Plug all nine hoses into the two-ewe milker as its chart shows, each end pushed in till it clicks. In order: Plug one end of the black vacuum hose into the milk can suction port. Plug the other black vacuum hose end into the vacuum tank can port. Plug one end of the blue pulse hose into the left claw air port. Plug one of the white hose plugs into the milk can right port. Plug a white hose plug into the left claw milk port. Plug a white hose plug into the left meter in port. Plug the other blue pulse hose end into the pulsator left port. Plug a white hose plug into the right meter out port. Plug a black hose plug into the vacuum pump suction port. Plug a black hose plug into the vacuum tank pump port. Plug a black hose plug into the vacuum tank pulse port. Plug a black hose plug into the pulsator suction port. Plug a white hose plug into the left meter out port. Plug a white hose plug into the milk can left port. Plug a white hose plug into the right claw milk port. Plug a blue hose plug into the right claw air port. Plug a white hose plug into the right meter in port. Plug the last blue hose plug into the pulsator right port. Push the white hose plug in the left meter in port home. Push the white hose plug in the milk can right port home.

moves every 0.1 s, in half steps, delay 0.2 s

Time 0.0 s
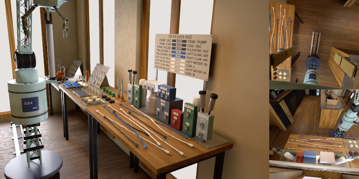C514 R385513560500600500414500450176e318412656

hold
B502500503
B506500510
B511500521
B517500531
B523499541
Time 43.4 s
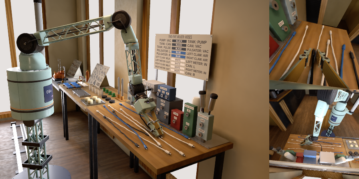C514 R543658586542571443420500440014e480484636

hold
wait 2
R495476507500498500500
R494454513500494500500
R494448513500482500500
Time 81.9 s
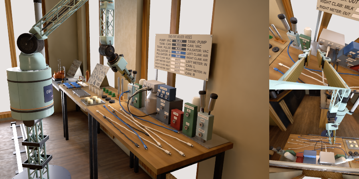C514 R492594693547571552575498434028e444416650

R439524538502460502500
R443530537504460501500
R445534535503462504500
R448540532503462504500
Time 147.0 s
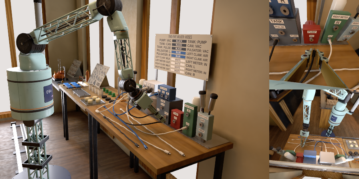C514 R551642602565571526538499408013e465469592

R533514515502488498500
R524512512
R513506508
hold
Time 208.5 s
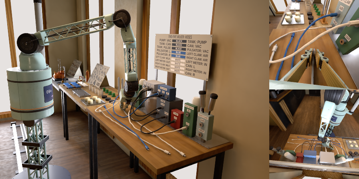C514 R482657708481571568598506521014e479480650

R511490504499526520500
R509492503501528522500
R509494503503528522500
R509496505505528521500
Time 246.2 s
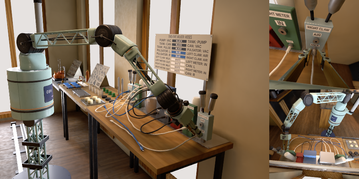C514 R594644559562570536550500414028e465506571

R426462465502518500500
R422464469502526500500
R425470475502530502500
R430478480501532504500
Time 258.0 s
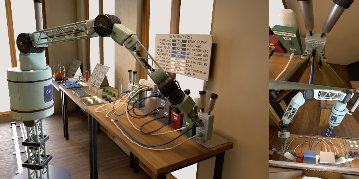C514 R597629560562570535550500413013e464495573

hold
hold
R500498500500498500500
hold
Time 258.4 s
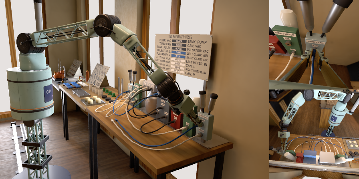C514 R597629561562569536550500413025e464495573

hold
R489494494
R469482483
R444472480500498500500
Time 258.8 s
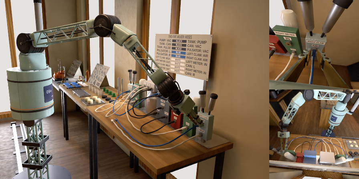C514 R596629560562569536550500414028e464495573

R424470490500492502500
R410474508500484502500
R402482523502478502500
R398488534502476502500
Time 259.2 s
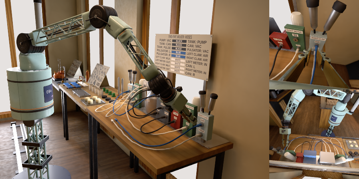C514 R581623558562569538554498416028e457480568

R399490540503474504500
R399488540503472504500
R399492540505470505500
R399494542505468505500
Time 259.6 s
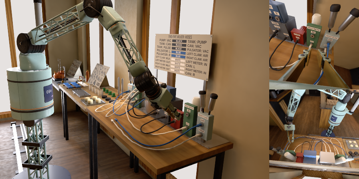C514 R558620565556569547566497425028e451469565

R399496542503468504500
R399494542503468504500
R399496544505468505500
R400500546505466505500
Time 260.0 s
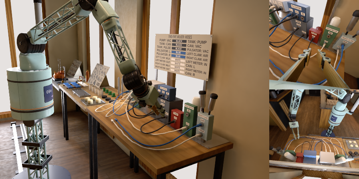C514 R536618574545569557580497440028e446461563

R400502548503464504500
R400504548503464504500
R402506549503464506500
R403508551501464506500
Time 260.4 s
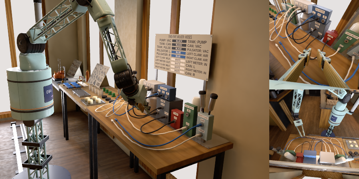C514 R514618584532568566591498459028e442457562

R405510555501464506500
R408514557501462504500
R408520559501462504500
R413524564501462506500
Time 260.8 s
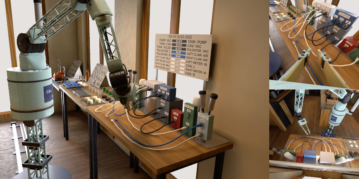C514 R494621596515569571598498482028e442454564

R417528567501460506500
R424532570499460504500
R426538574499462504500
R437542576499462504500
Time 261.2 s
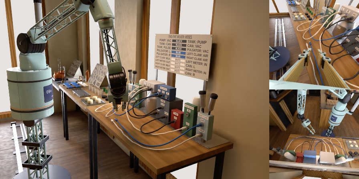C514 R476626610495569572600498508028e447456570

R449548579496464503500
R461548575496468503500
R472544565498476502500
R483534549498482500500
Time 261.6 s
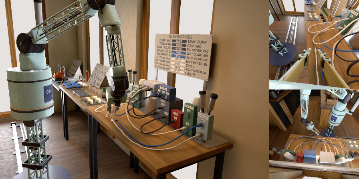C514 R464636627477570567595499533028e458462582

R489524534498488500500
R495514521498494500500
R497506507500498500500
hold
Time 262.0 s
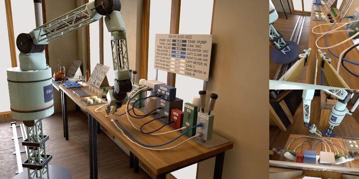C514 R461642635470571564591500542028e463467591

hold
hold
R507516507
R517532516
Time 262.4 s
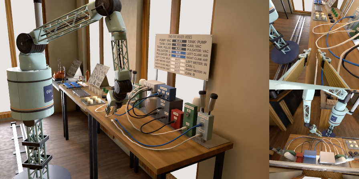C514 R461642635470571564591500542028e463467590

R522546523
R522550523
R513548518
R506540513
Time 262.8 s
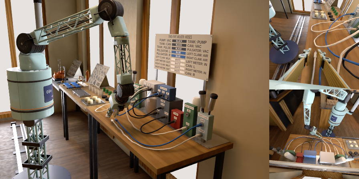C514 R465651640469570564591501542028e468476594

R498530510
R499522506
R498512502
hold
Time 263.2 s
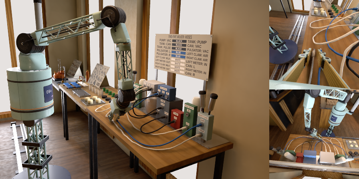C514 R466658642470570565591500542028e471483595

hold
hold
hold
R500500500500498500472
hold
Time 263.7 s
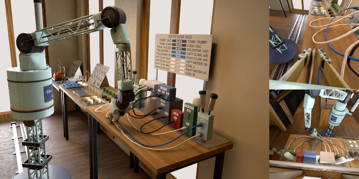C514 R465659642470570564591500542028e471483595

hold
hold
hold
hold
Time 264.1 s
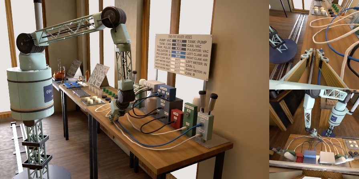C514 R465658642470570564591500543015e471483595

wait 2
R505474495500502500500
R512446488
R527424478500508500500
R544416473500512500500
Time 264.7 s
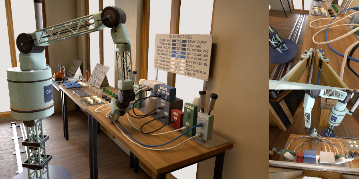C514 R466655641471571565591500541014e469477595

R556414469502514502500
R562416468502518502500
R564416466502520502500
R564414466504520499500
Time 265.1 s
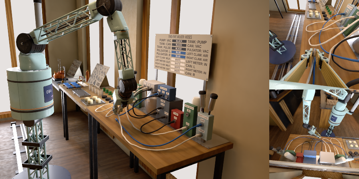C514 R476637635477572566595500533014e462462592

R564416466504518499500
R563418464502520500500
R565420462502522500500
R569422461502522500500
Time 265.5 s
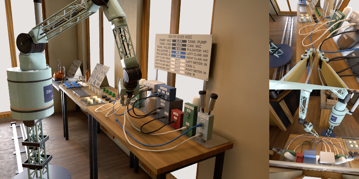C514 R490618628487571569598501519014e454449590

R574430456504526497500
R578438454504528497500
R581444449504532497500
R585450446502534498500
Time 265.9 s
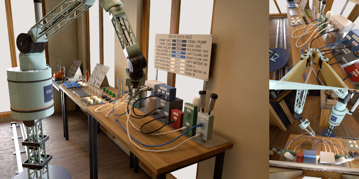C514 R505602619499571570600501501014e448441587

R584458443500536498500
R588464440499536496500
R590470442499538496500
R588480442499540496500
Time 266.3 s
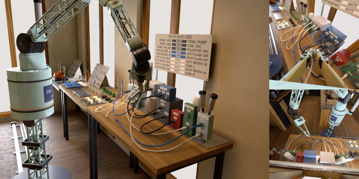C514 R524591606515571569597502477014e445439583

R587496444499542496500
R585514446499542496500
R580536451497542496500
R576550456497542494500
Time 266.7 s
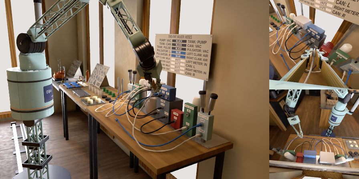C514 R543588594533571562587502451014e445442580

R571566461497542494500
R567580463495542497500
R566586466495540497500
R560584470495536497500
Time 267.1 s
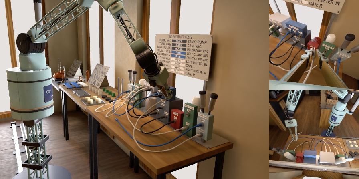C514 R559599585549570551570502429014e451452579

R548578481495528497500
R535568493496520499500
R525550502
R513536504
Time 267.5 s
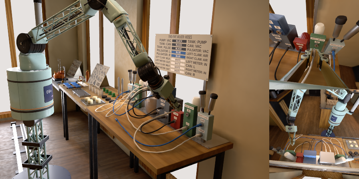C514 R571617579559571539553502416014e457464580

R507518503498502498500
hold
hold
R498502500
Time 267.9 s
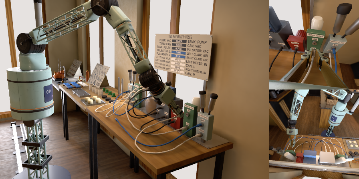C514 R573623580561571536550500414014e459468581

hold
hold
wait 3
R516498512
R530496524
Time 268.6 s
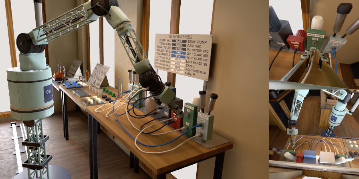C514 R573623580561571536550500414014e459468581

R530500522500500500500
R518500513500502498500
R513500506
R513502508
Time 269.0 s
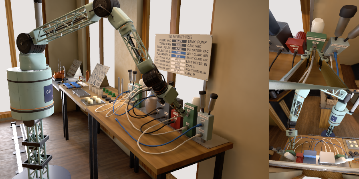C514 R579623584561571536550500414014e462469584

R518502509
R522500511
R524500512
R524498512
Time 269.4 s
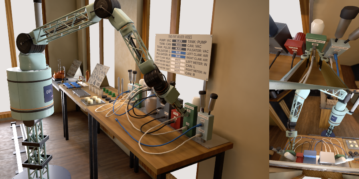C514 R581623586561571536550501414014e463471586

R522496513
R518498509
R506498501
R498498498
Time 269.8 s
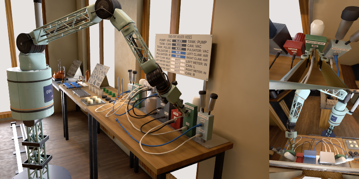C514 R583623586560572535550500413014e464471587

R495498497
hold
hold
R496500499500500500514
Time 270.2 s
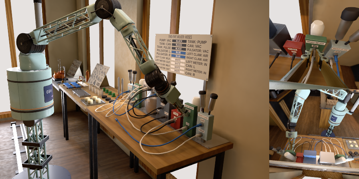C514 R583623586562570536550500413014e463471586

hold
hold
R500498500
R491492495
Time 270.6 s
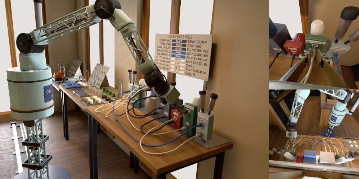C514 R582623586562570535550500413028e463471586

R471482484
R444470478500496500500
R422468482502488500500
R408474494502478500500
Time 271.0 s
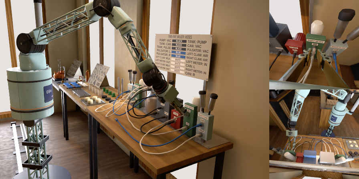C514 R576619583562570536550499414028e460465583

R398480510502470502500
R394484520502466502500
R392486523504464501500
R392486525505464503500
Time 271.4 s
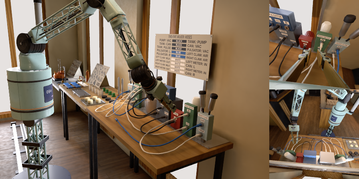C514 R554614584556569546565498424028e452456577

R393488527505462503500
R393492529505462503500
R393496529505462503500
R392498533505462505500
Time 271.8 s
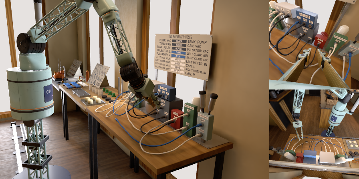C514 R531612590544569558581497442028e445450571

R394502537503460506500
R397506538503460504500
R399510542503460504500
R400516548503460506500
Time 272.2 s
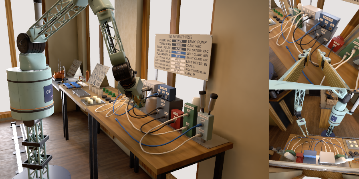C514 R508612597527568568594498465028e442447569

R405524553501458506500
R412532558501458504500
R417538563501458504500
R425548568499458504500
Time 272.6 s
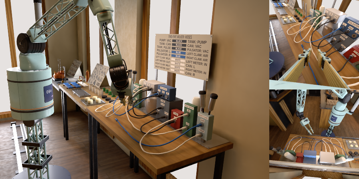C514 R487616609508569572600498492028e444449571

R436556573499460504500
R451560576497462505500
R463564576496464503500
R474564571496468503500
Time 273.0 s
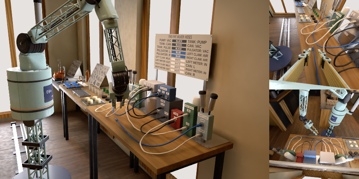C514 R473628624487569571598499520028e454456580

R483556559496476501500
R491542546496482501500
R495530531498488500500
R499518518498494498500
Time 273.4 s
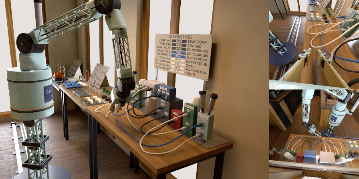C514 R469640637472570566592500538028e464466593

R499506506500498498500
R498500502
hold
hold
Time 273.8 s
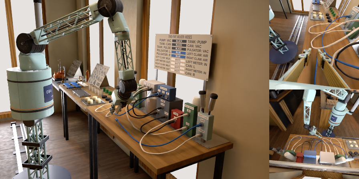C514 R469642640471571565591500541028e466468596

R505514509500502500500
R513532518
R518546526500504500500
R518548528
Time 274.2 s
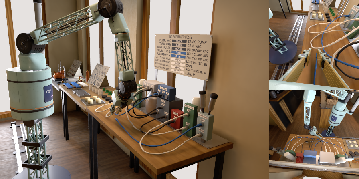C514 R470646642471570565591500541028e468471597

R512546523500504498500
R504540516
R499530508
R499522506
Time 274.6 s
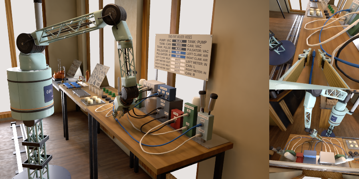C514 R473655647472570565592500539028e472481600

R498512502
hold
hold
hold
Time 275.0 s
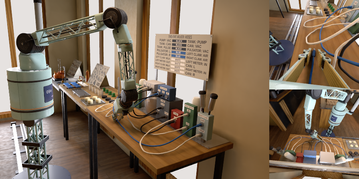C514 R472658648473570566592500539028e472483600

hold
R500500500500500500472
hold
hold
hold
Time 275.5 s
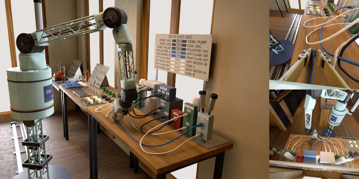C514 R472658647473571565592500539023e472483600

hold
hold
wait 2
R499474494500502500500
R502446484
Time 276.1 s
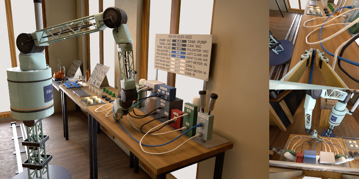C514 R472658647473571565592500539014e472483600

R512422472498508500500
R525412464500514502500
R534406458503516504500
R540406457502520502500
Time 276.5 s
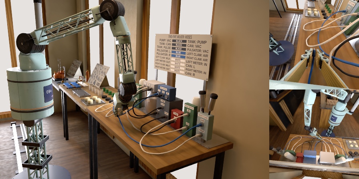C514 R475643642478572566595500532014e466468596

R542408457502522502500
R542406457504522501500
R548408458504526499500
R555412461502530500500
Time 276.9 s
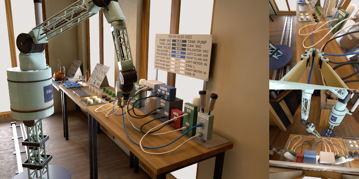C514 R484622633488571569599500516014e456451591

R557420465502534500500
R562430470502536500500
R563444478502538500500
R562454482502540498500
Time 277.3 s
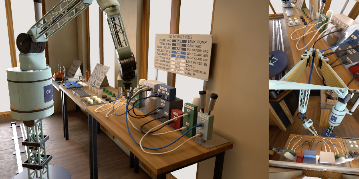C514 R496605625505571570600501492014e446438588

R559462487501540496500
R559462487501540496500
R561468489500538498500
R561474491500538498500
